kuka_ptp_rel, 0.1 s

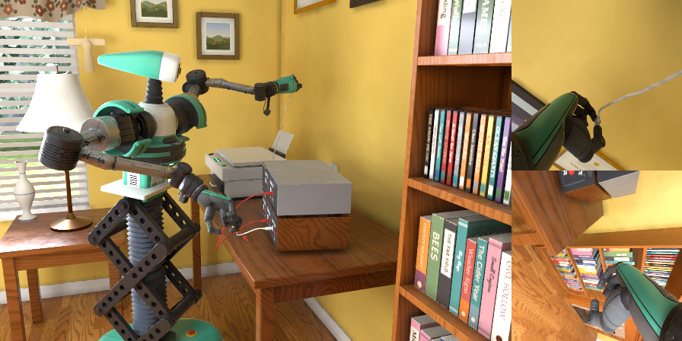R joints 108 86 -126 135 17 -51 25, 455 -310 929, 43 -52 -74, 76 65 -1, 12, tips 17 28 107, 17 66 108, 7 43 75, -10 40 66, -21 39 60. L joints 41 125 -33 125 12 -72 5, 379 625 1331, -8 97 24, -100 -8 -1, 1, tips 18 -34 106, 18 -57 108, 7 -45 63, -10 -43 56, -22 -42 51. Torso joints 275. Base. Camera 946 -1396 1380, -34 92 -22, 94 35 0

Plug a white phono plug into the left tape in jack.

R: PTP_REL {A1 0.00, A2 0.08, A3 0.00, A4 0.04, A5 -0.02, A6 0.03, A7 -0.03}
L: PTP_REL {A1 1.02, A2 0.97, A3 0.00, A4 1.81, A5 0.93, A6 -0.53, A7 -0.27}
L: GRIP(0.0)
L: SET_thumb({thumb_x 0.0, thumb_y -1.0, thumb_z 0.0})
L: SET_index({index_x 0.4, index_y 1.0, index_z -0.4})
